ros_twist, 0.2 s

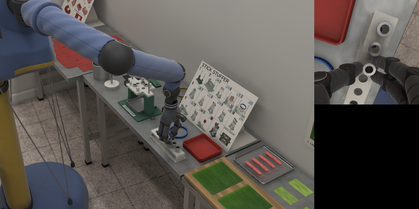R 560 -592 69, 0 0 -100, -93 -37 0, 13, tips 0 -17 177, 15 18 178, -15 18 179. Base. Camera -200 -2009 1330, 36 75 -56, 90 -43 1

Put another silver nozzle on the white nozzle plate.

twist: {linear: {x: 0.001, y: -0.001, z: 0.075}, angular: {x: 0.00, y: 0.00, z: 0.00}}
gripper: {position: 0.000}
thumb: {thumb_x: 0.000, thumb_y: 0.000, thumb_z: 0.000}
index: {index_x: 0.000, index_y: 0.000, index_z: 0.000}
middle: {middle_x: 0.000, middle_y: 0.000, middle_z: 0.000}
cmd_vel: {linear: {x: 0.000, y: 0.000}, angular: {z: 0.00}}
